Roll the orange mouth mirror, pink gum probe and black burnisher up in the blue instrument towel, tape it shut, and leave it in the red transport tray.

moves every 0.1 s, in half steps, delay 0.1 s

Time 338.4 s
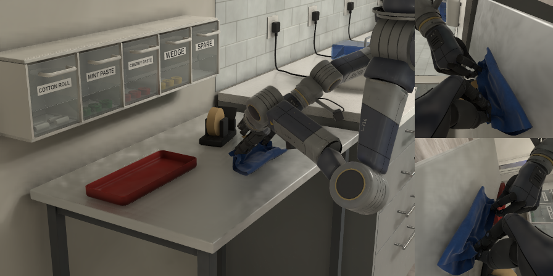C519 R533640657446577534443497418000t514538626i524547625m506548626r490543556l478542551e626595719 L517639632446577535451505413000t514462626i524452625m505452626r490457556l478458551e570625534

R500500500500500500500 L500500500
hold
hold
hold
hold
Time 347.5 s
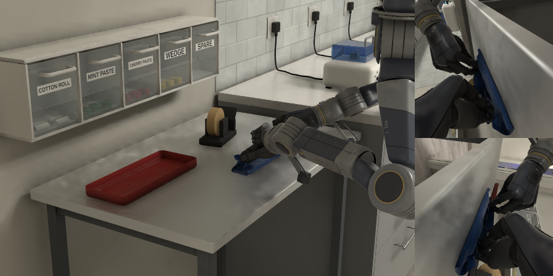C519 R538643655428552546443494418000t514538626i524548625m506548625r490543556l478542551e648614704 L520642628428552546449505414000t514461626i524452625m505452626r490457556l478458551e585620519

R503498497 L503498497
R503498497 L503498497
L503498500
L503498500
hold
hold
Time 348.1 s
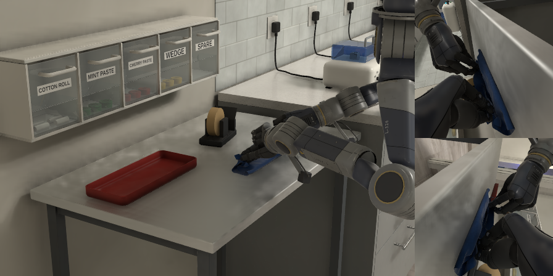C519 R538642655428552546443494418000t514538626i524548625m506548625r490543556l478542551e647614704 L521642628428552546449505414000t514461626i524452625m505452626r490457556l478458551e585620519

hold
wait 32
L500498497m500507497
L498498494t501487496i499502499m501503498r500501502l500500501e487490488
L498500494t501498498i500493501m501494499r500502504l501502505e479486481
R502498499 L498500494t501508498i500485501m501486499r500502508l501503506e480486483
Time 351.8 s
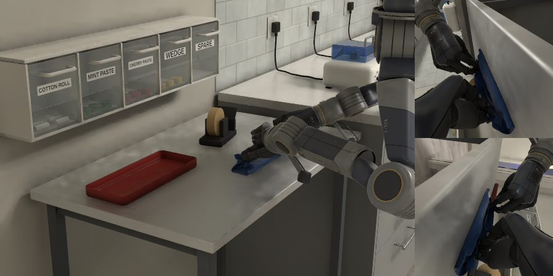C519 R538642655428552546443494418000t514538626i524548625m506548625r490543556l478542551e647614704 L520641627428552546449505414000t515461626i524452625m506451626r490458557l478459551e584619518

L498490494t501510498i501484500m500485499r500501505l501502506e486488486
L499480496500500497500i500487499m500489500e484490490
L500474500496502485500i500494499m500496500r500500502l500500503e467494502
L498470504488506473500e449500517
L495472510483506467500r500500502e439506533
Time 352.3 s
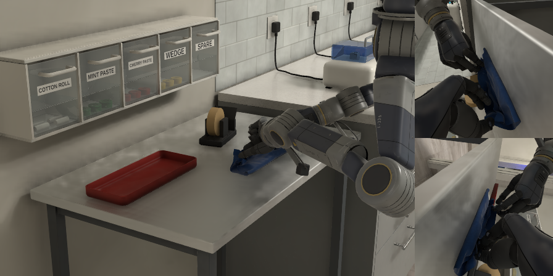C519 R538642655428552546443494418000t514538626i524548625m506548625r490543556l478542551e647614705 L520638627432558545449507414020t515471624i524435625m506435625r490459564l479461559e578616515

L493476511483504465500r500500502e433500538
L490478513483504465500e419486534
L486480517483502467500r500501501e408470531
L483484523483502467500
L482488525483502467500
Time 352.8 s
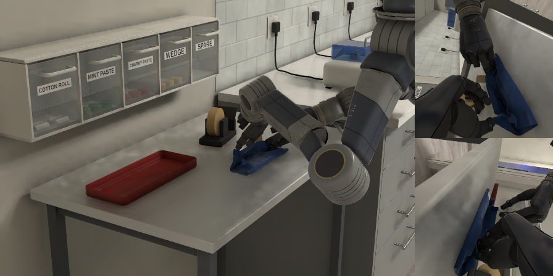C519 R538642655428552546443494418000t514538626i524548625m506548625r490543556l478542551e647614704 L517633630458584535448510415021t515471624i524436625m507435625r490460566l479461560e557613524

L484490527483502467500
L485494529483502467500
L489498533482500466500
L492500533484500469500
L497500521490500482500
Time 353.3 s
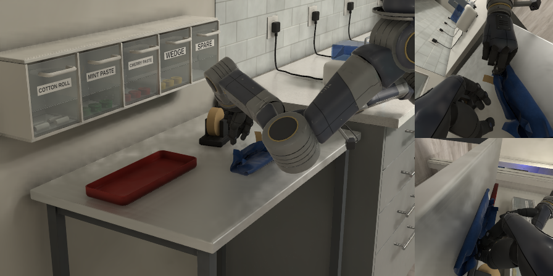C519 R538642655428552546443494418000t514538626i524548625m506548625r490543556l478542551e647614704 L514632638488597520450511414021t515471624i524436625m507435625r490460566l479461560e536602537

hold
L502498499500500500500
hold
hold
hold
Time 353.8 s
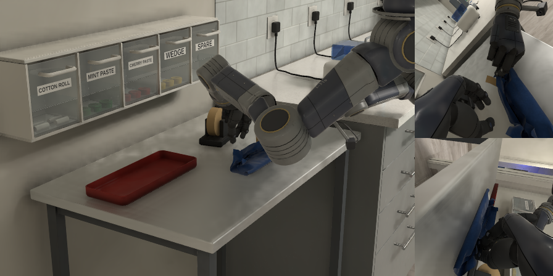C519 R538642655428552546443494418000t514538626i524548625m506548625r490543556l478542551e647614704 L514632640494598517451512414021t515471624i524436625m507436625r490460566l479461560e533600542

hold
L502500499
L502500499
hold
L502500499
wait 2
R503498503t502513496i499496499m499496498r500500501 L494500500493500495500i500499500m500499500
R505500506t501504498i501507502m500505500r500499502l501499503 L486504499488500492500
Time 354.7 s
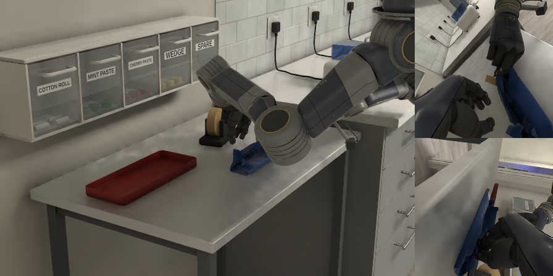C519 R538642655428552546443494418000t514538626i524548625m506548625r490543556l478542551e647614704 L513632640494598516451511414021t515471624i524435625m507435625r490460566l479461560e533600542

R508500509t501494499i501513501m500514500r500499505l501497505 L484506500487500490500
R508498506t501489499i500515501m500516500r500498505l500498504 L487506498485500489500
R508490504t500488500i500516501m500513500 L489506496484500490500
R508482504499500498500i499507499m500506500r500500502l500500502 L493508495487500490500e484478521
R508472506490498488500r500500502 L496510493488500492500
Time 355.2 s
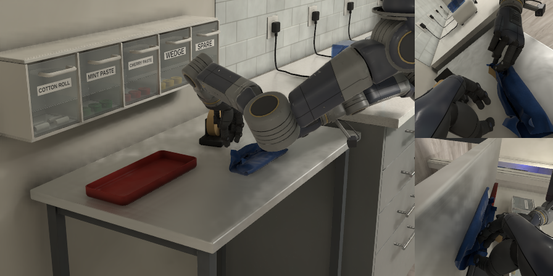C519 R540641657428552546443494418021t515529624i525566627m506565625r490541562l478539556e649613706 L510635639504600502452504413022t515471624i524435625m507435625r490460566l479461560e528595548

R505462509481494477500r500500502 L498512491488500492500
R501460510478492471500r500500502l500500502 L499516493491500492500
R495464512477494470500r500500502 L501516492492500494500
R491470511477498470500 L502508493493500495500
R488476510478500468500t500501500r500499501l501500501
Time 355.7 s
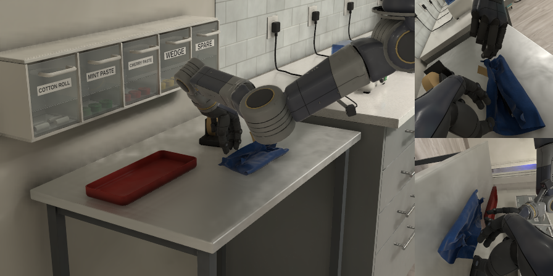C519 R540633660441574531445492417023t515528624i524566625m506566625r490541565l478539559e637592722 L509639636511599493452499412022t515471624i524435625m507435625r490460566l479461560e526592552

R485482510480500467500r500499501 L503498497
R482484510480500467500
R479486512480502470500
R478488514482502473500e458424491 Le500502503
R475492514482502473500e472486492 Le500502503
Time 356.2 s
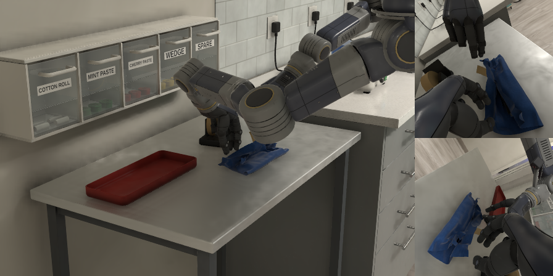C519 R535629663466593517443494418022t515529624i524566625m506566625r490540566l479539559e620558727 L509639636512599492452499412022t515471624i524435625m507435625r490460566l479461560e526592552

R471496512480502470500
R465500511477500467500 L503498500
R462502511477500467500
R472502508482500476500
R490500501491500489500
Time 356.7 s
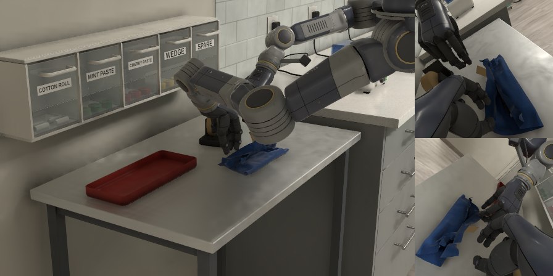C519 R526629666494600498440495420022t515529624i524566625m506566625r490540566l479539559e612563724 L509639636512599492452499412022t515471624i524435625m507435625r490460566l479461560e526593552

R502498499
hold
hold
hold
hold
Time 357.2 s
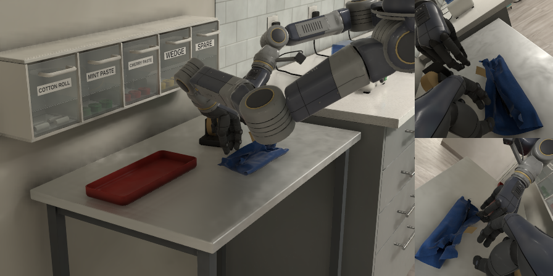C519 R526629666496600496440495420022t515529624i524566625m506566625r490540566l479539559e610565723 L509638636512599492452499412022t515471624i524435625m507435625r490460566l479461560e526593552

R500500500
hold
R502500499
hold
hold
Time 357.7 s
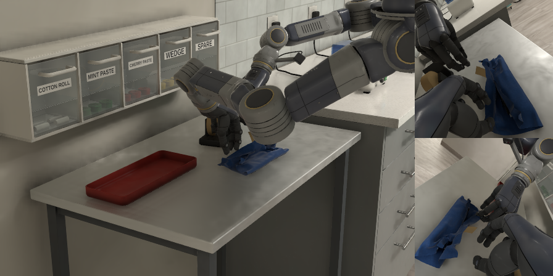C519 R526629666496600496440495420022t515529624i524566625m506566625r490540566l479539559e610566723 L509639636512599492452499412022t515471624i524435625m507435625r490460566l479461560e526593552

hold
hold
hold
hold
hold
hold
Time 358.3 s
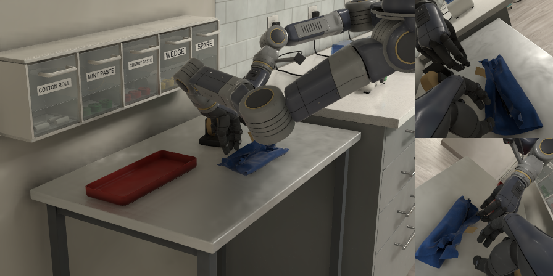C519 R526629666496600496440495420022t515529624i524566625m506566625r490540566l479539559e610566723 L509639636512599492452499412022t515471624i524435625m507435625r490460566l479461560e526593552

hold
hold
hold
R490514498490500495500 L486498499503500497500
R479530497479500491500e477546483 L469496500506498495500
R481538493478500490500 L462496501508498494500
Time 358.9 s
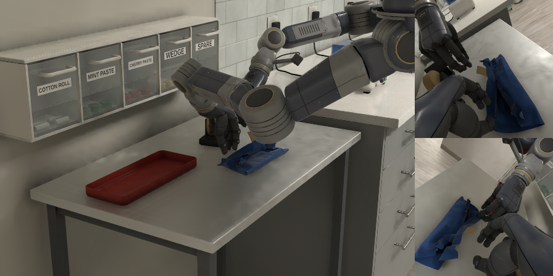C519 R524631665499600491440492420022t515529624i524566625m506566625r490540566l479539559e609568722 L507638636513599494452501412022t515471624i524435625m507435625r490460566l479461560e526592553

R492534488482500489500 L463498500508498494500
R504528483487500488500 L466496500506498492500
R510522481492500488500 L469494500505498493500
R516514481495500491500 L482496500503500497500
R520508483498500494500
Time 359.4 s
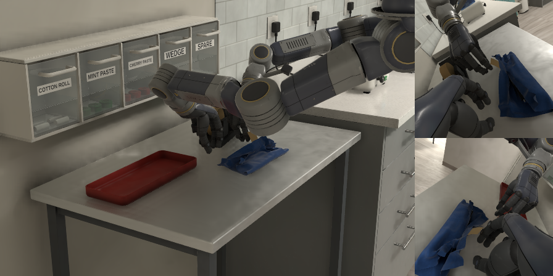C519 R524639661510597478439488422022t515529624i524566625m506566625r490540566l479539559e604578718 L497638637520598500454509412022t515471624i524435625m507435625r490460566l479461560e524590559

R522502486499500496500
R522498486
R521496485504500499500e502486506
R521496485506500500500e500480506
R520498483507498502500e501484504
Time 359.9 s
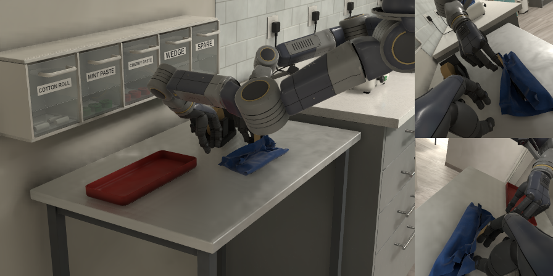C519 R529640657513597479439491422022t515529624i524566625m506566625r490540566l479539559e606577719 L497638637520598500454509412022t515471624i524435625m507435625r490460566l479461560e524590560

R520500483508498501500
R521504485510498502500
R518504487510498502500
R512502492
hold
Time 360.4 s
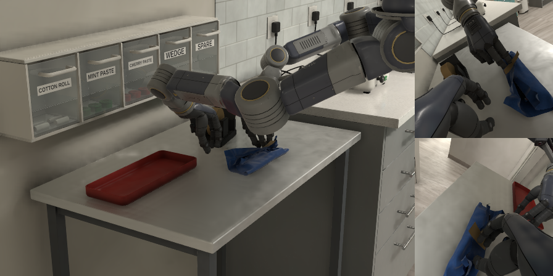C519 R534641654512598486440496420022t515529624i524566625m506566625r490540566l479539559e606572720 L497638637519598500454509412022t515471624i524435625m507435625r490460566l479461560e524590560

hold
hold
hold
hold
R512496490507500505500
R520494480513502510500
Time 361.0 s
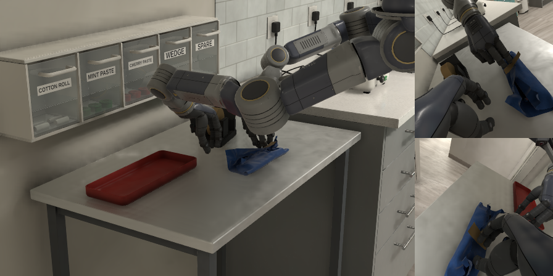C519 R534641654512598486440496420022t515529624i524566625m506566625r490540566l479539559e606572720 L497638637519598500454509412022t515471624i524435625m507435625r490460566l479461560e524590560

R520500478519502513500
R519508479522500513500e481448496
R514514486519500513500e475454489
R506514492513500512500e481470490
R505512496e489490493
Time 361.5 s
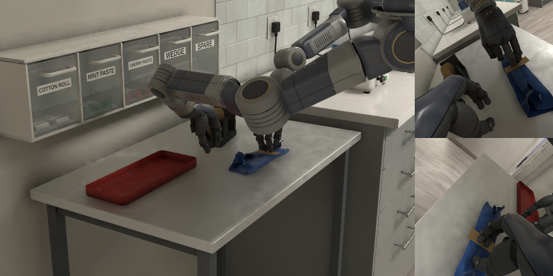C519 R538642650501600503440503420022t515529624i524566625m506566625r490540566l479539559e603560720 L497638637519598500454509412022t515471624i524435625m507435625r490460566l479461560e524590560

R503510497
hold
Ri500501501
hold
hold
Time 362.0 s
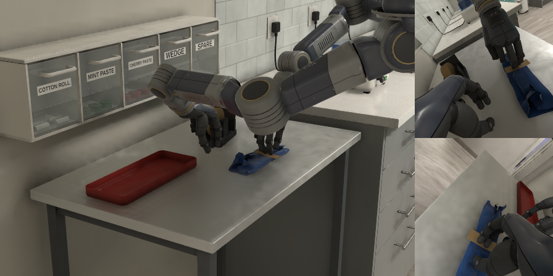C519 R538643649497600505440502420021t515529624i523564625m506565625r490540566l479539559e602559719 L497638637519598500454509412022t515471624i524435625m507435625r490460566l479461560e524590560

Ri501502501m500501501
R506506500507500505500i501503501
R507506499512500514500
R510506497516500518500
R512508495517498520500i501504501
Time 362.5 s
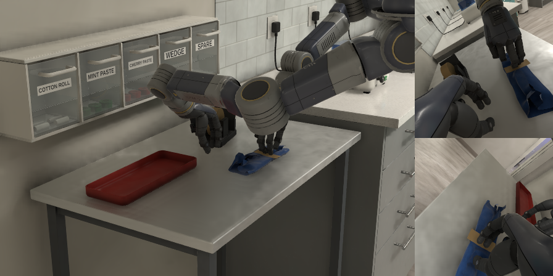C519 R538643649492599508439502420021t515528625i524564625m506565626r490540566l479539559e601555718 L497638637519598500454509412022t515471624i524435625m507435625r490460566l479461560e524590560

R510510494514498520500
R509510498511500517500e513550510 Le498496504
R506510500508502509500i501506502
R504510502505502503500i501506502
hold
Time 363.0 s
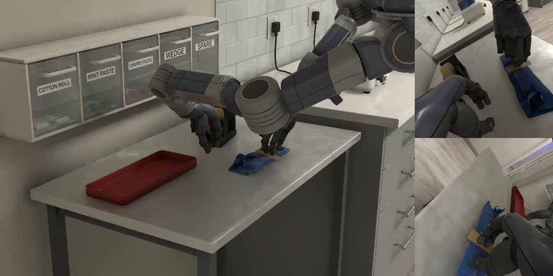C519 R539643648476595518440500420021t515529625i523563625m506566626r490540566l479539559e603561720 L497637637519598500454509412022t515471624i524435625m507435625r490460566l479461560e524590560

Ri501507502
Ri502507502
Ri502508502
hold
Ri502508502
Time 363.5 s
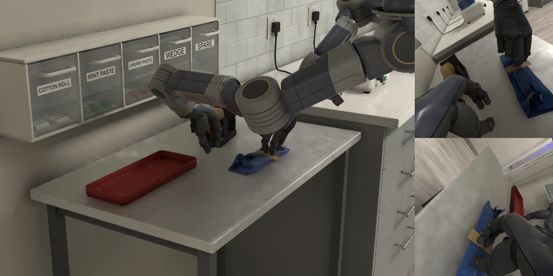C519 R539643648475595519440500420021t515529625i523564625m506566626r490540566l479539559e604561720 L497638637519598500454509412022t515471624i524435625m507435625r490460566l479461560e524590560

hold
Ri502508502
Ri502509502 L515502493
L538506483497500497500
L552508477496500495500e513520460
L552506477499500496500e513518460
